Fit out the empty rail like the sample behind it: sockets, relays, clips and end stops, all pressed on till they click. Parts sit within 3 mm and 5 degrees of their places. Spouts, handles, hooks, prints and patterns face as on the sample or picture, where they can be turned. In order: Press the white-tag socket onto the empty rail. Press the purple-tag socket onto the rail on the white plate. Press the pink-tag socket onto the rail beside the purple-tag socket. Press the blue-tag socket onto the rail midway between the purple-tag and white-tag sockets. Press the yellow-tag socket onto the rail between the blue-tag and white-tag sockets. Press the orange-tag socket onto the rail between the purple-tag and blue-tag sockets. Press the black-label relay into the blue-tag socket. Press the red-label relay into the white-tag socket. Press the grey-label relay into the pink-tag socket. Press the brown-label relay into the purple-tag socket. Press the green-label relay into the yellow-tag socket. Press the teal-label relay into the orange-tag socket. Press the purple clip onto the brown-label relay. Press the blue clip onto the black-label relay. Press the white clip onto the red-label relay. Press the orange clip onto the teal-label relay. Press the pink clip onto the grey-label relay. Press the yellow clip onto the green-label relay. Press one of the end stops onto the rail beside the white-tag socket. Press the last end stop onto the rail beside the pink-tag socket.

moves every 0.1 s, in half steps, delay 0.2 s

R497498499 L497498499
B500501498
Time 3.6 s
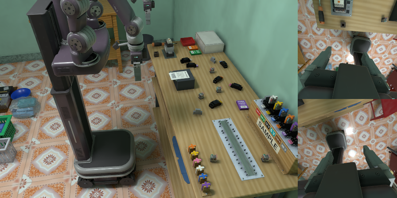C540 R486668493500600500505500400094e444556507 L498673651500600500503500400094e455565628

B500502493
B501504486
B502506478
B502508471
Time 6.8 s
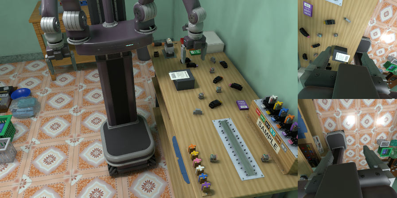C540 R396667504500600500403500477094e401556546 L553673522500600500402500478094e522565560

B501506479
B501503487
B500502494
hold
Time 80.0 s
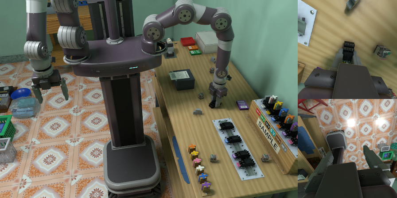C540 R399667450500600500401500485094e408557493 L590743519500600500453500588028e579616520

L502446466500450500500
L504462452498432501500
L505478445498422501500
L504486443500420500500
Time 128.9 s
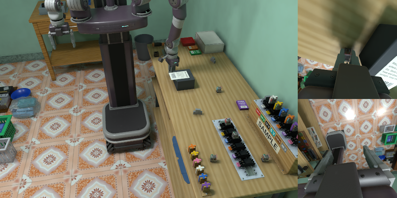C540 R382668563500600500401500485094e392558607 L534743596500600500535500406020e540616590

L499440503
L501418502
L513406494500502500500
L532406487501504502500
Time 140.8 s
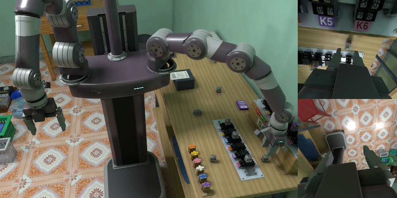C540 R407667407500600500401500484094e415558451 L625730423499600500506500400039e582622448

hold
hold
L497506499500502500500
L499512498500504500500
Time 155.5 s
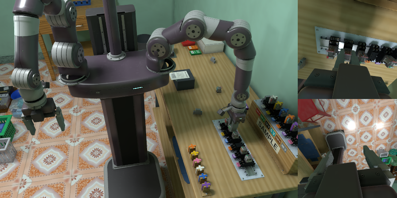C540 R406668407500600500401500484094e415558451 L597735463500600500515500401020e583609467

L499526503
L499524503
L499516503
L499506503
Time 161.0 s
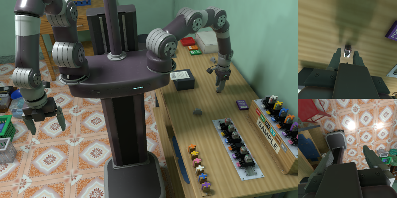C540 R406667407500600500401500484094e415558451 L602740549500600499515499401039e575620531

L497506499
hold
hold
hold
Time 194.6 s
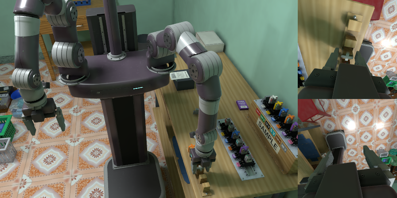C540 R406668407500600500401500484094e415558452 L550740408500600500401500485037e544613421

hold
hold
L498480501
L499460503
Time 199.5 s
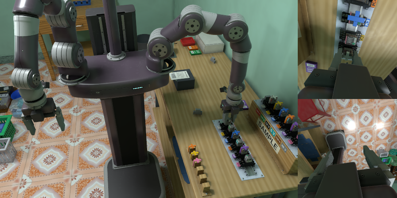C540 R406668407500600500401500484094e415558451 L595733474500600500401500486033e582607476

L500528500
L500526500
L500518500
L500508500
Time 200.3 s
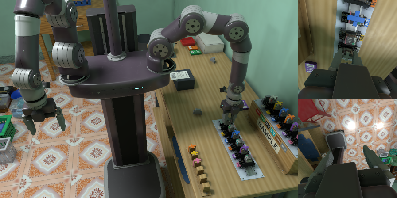C540 R406668407500600500401500484094e415558451 L595733474500600500401500486033e582607476

hold
L500496500499500498510
hold
L497498499
hold
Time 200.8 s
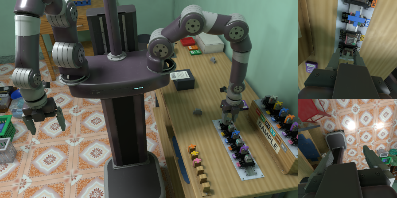C540 R406667407500600500401500484094e415558451 L596733474501600500401501486042e582607476

hold
hold
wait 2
L498482501
L496464502
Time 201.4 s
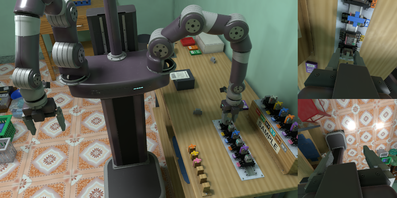C540 R406667407500600500401500484094e415558451 L596733474501600500401501486043e582607476

L493452499
L486450493
L461460474501500502500
L436476453501500502509
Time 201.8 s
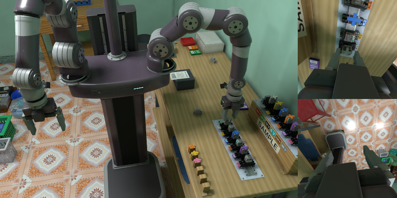C540 R406667407500600500401500484094e415558451 L595726473501600500401501486043e580601476

L415492436
Re500502500 L402502429e474496422
L397506427e466502410
L396508425500502500500
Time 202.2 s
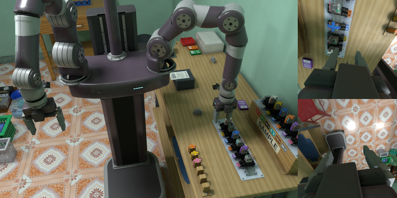C540 R406667407500600500401500484094e415558451 L581721463501600500401500486052e574594468

L394510426
L398508429
L411512438497500504500
L426518451
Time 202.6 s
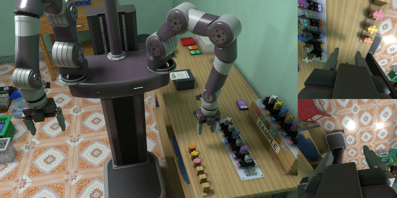C540 R406668407500600500401500484094e415558451 L561723449501600501401501486052e563595447

L452524469
L479528483
L493520494
hold
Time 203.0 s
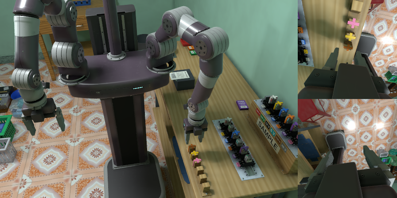C540 R406668407500600500401500484094e415558451 L545727438500600501401500486052e550599433

hold
hold
L502516504
L502532504
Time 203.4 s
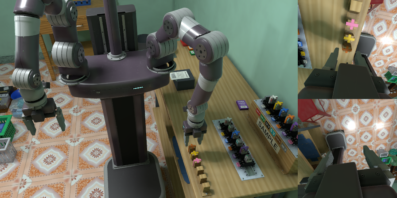C540 R406668407500600500401500484094e415558451 L545729438500600500401500486052e550602432

L502536504
L501532502499498498500
L499524503
L498514501
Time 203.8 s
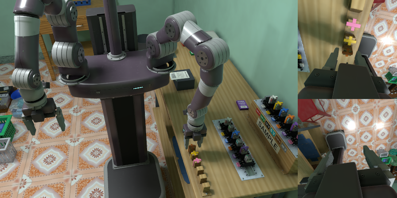C540 R406668407500600500401500484094e415558451 L545736438500600500401500486052e551607431

L500508500
L501504502
hold
hold
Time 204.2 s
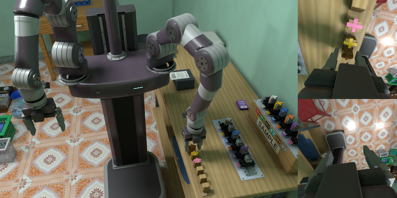C540 R406668407500600500401500484094e415558451 L545739438500600500401500486052e551612430

L498498501500500500460
L498498501500500500460
L498500501500500500460
L499500503500500500490
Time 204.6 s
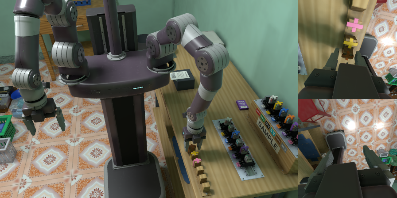C540 R406668407500600500401500484094e415558451 L546739438500600500401500486050e551612430

L499500503500500500490
L499500503500500500490
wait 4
L501484502
L499468503
L498446501
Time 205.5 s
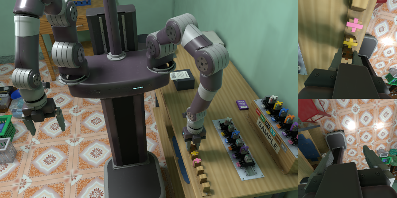C540 R406668407500600500401500484094e415558451 L545739438500600500401500486033e551612430

L499432503
L504432503
L512442503
L539456504
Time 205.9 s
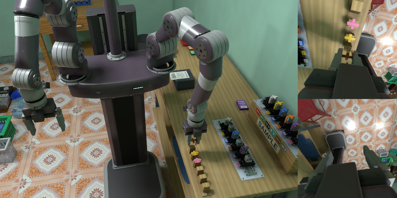C540 R406668407500600500401500484094e415558451 L546727438500600500401500486033e550601432

L569468505
L595478504
L608486504
L613490506
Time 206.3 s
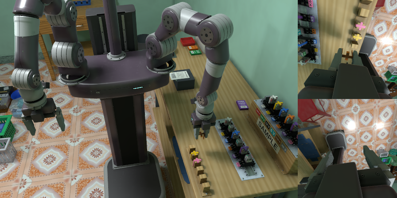C540 R406668407500600500401500484094e415558451 L556718439500600500401500486033e554591440

L615490505
L615490505
L611494505
L597500505
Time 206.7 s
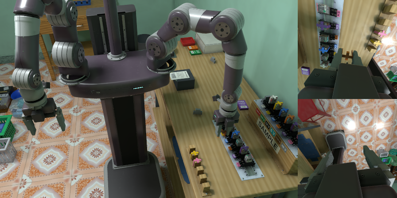C540 R406668407500600500401500484094e415558451 L580717439499600500401499486033e565591449

L578506505
L548516504
L521522501
L504516500
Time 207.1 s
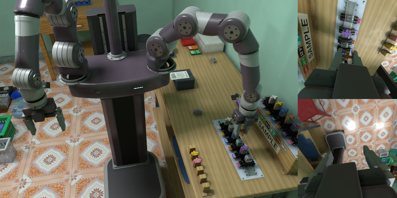C540 R406667407500600500401500484094e415558451 L599718440499600500401499486033e573595454

hold
hold
hold
L495508504
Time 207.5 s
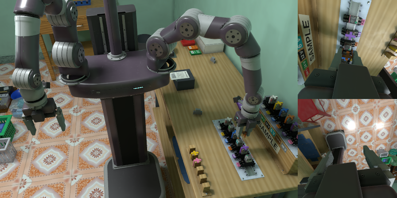C540 R406668407500600500401500484094e415558451 L601721440500600500401500486033e575599454

L495518504
L497520504
L498520501
L498522501
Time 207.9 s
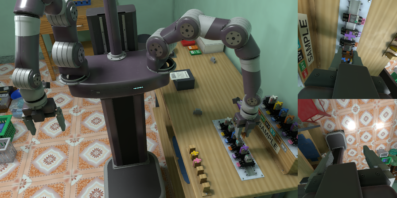C540 R406668407500600500401500484094e415558451 L600723440500600500401500486033e576601454

L498526501
L498524501
L498522501
L499516498
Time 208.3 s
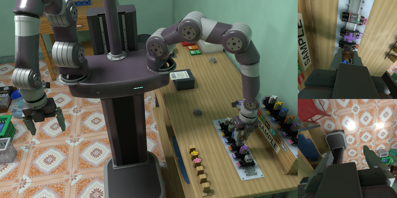C540 R406668407500600500401500484094e415558451 L600729440500600500401500486033e577605453

L499510498
L499506498
L498504501
hold
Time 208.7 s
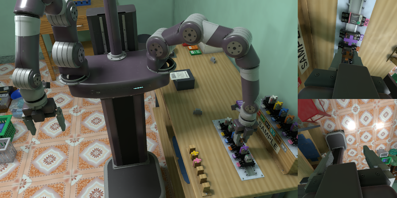C540 R406667407500600500401500484094e415558451 L600732440500600500401500486033e578609452

hold
L498504501
L496508502
L496514502
L496520502
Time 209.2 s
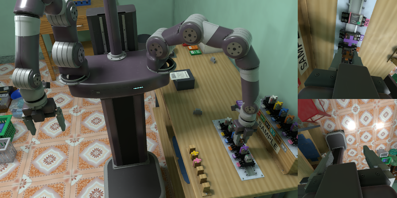C540 R406667407500600500401500484094e415558451 L600733440500600500401500486033e578610452

L496524502
L496526502
hold
hold
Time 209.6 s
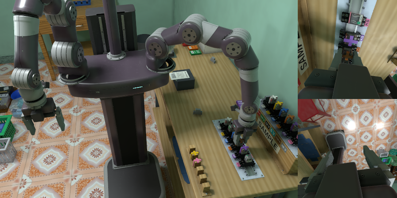C540 R406668407500600500401500484094e415558451 L600733440501600500401501486033e578611452

L496516502
L496508502
L496500502
L496496502
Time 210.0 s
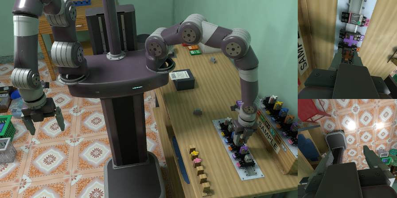C540 R406668407500600500401500484094e415558451 L600733440501600499401501486033e578611452

L496494502
hold
hold
L496496502500500500510
hold
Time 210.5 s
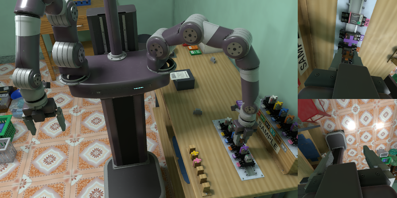C540 R407667407500600500401500484094e415558451 L600733440500600500401500486033e578610452

L499498503
hold
hold
L498498501
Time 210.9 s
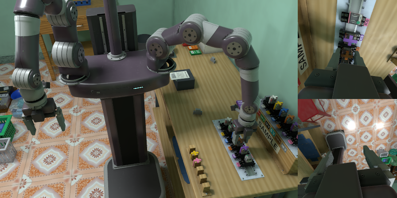C540 R406667407500600500401500484094e415558451 L600733440500600500401500486043e578610452

hold
hold
L498484501
L498466501
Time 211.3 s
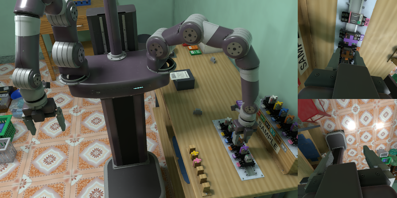C540 R406667407500600500401500484094e415558451 L600733440500600500401500486043e578610452

L494452501
L488450497
L465460488
L438474476500502500509
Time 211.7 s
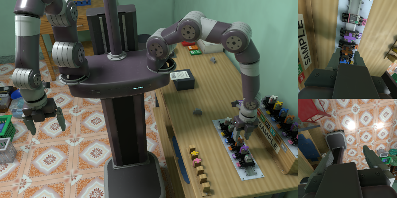C540 R406667407500600500401500484094e415558451 L600726440500600500401500486043e576604453

L412488464
L395500457
L387506454501500502500
L387508454
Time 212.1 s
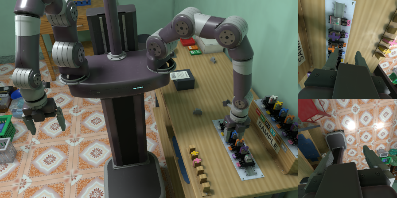C540 R406667407500600500401500484094e415558451 L586721434501600500401501486052e569597448

L390510455
L393510456
L407514462
L425518472e442518466
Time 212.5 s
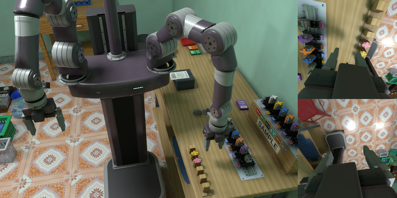C540 R406668407500600500401500484094e415558451 L562723424500600500401500486052e556596436

Re500500500 L454524482e461526479
Re498494496 L478526491e480528492
L494516496e493518494
Le499506498
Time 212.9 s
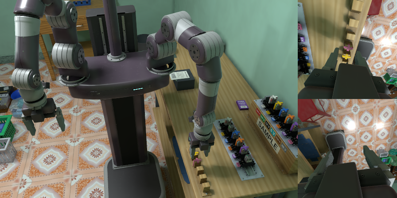C540 R406667407500600500401500484094e415558452 L549728419500600500401500486052e545600428

hold
hold
Re500502500 L501516502e511516486
L501532502500498500500e515532480
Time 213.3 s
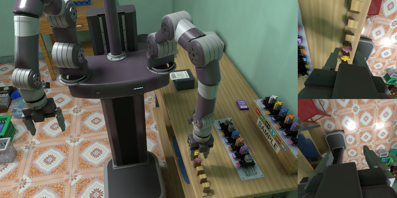C540 R406668407500600500401500484094e415557451 L548729418500600500401500486052e544602427

L501538502
L501532502
L501522502
L499512503
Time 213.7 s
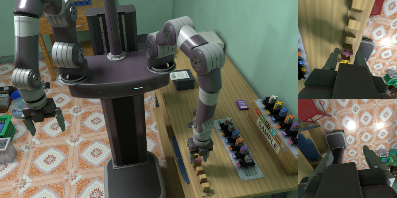C540 R406668407500600500401500484094e415558451 L549736418500600500401500485052e546607424

L499508503
L498506501
hold
hold
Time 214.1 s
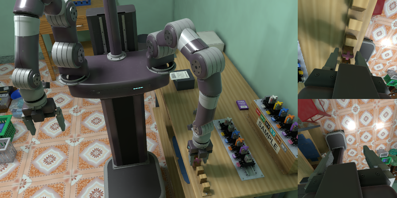C540 R406668407500600500401500484094e415557451 L549739419500600500401500485052e546611423

hold
L501498502498500501460
L501498502498500501460
L499498503500500500460
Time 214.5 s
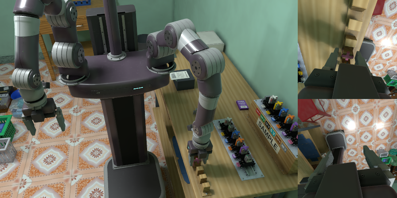C540 R406668407500600500401500484094e415557451 L548739418500600500401500485052e546612423

hold
hold
L500498500
hold
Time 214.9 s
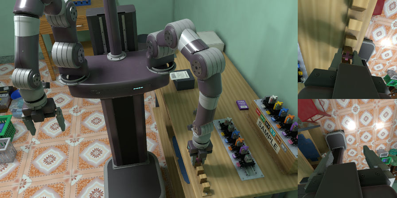C540 R406668407500600500401500484094e415557451 L548739419500600500401500485033e547612423

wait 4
L501500502
hold
hold
hold
L501484502
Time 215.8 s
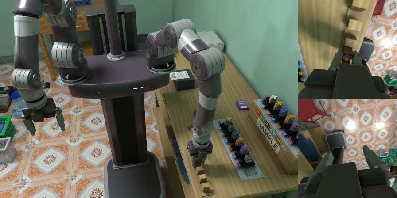C540 R406668407500600500401500484094e415557451 L548739418500600500401500485033e547612423

L501468502
L502446504
L502430504e486436527
Re499500498 L504430503e485438534
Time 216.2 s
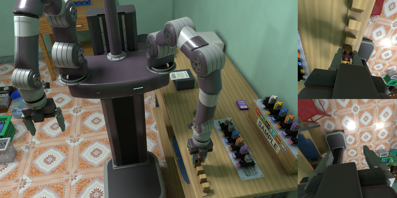C540 R406668407500600500401500484094e415557451 L548735418500600500401500485033e546609424

Re500498496 L512440501e497448526
L540454501
L569468501
L594480502
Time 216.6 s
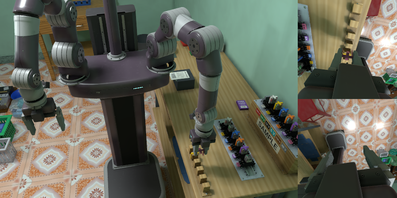C540 R406667407500600500401500484094e415557451 L551721419500600500401500486033e544596429

L610486503
L616490502
L616492502
L614492503
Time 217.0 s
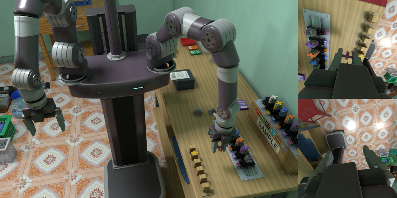C540 R406668407500600500401500484094e415557451 L571717418499600500401499486033e555593436

L609494501
L594498502
L576506502
L547516502
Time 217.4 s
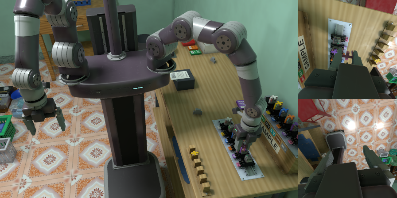C540 R406668407500600500401500484094e415557451 L595717418499600500401499485033e566598441

L521522501
L505516502
hold
hold
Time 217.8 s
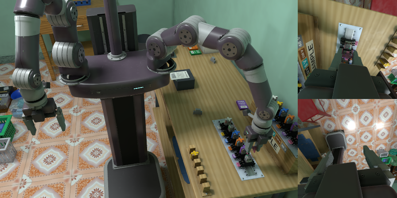C540 R406667407500600500401500484094e415557451 L604720418499600500401499486033e572605443

hold
hold
hold
L496498500
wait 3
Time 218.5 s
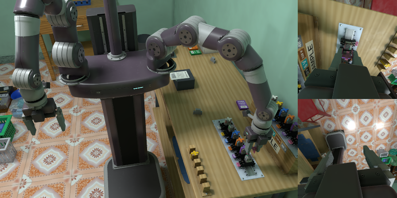C540 R406668407500600500401500484094e415557451 L604721418500600500401500485033e572606442

L496506502
L496516502
L496520502
L498520501
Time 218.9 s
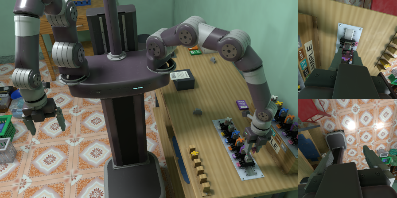C540 R406668407500600500401500484094e415557451 L604722418500600500401500485033e572606442

L498522501
L498524501
L498524501
L498524501
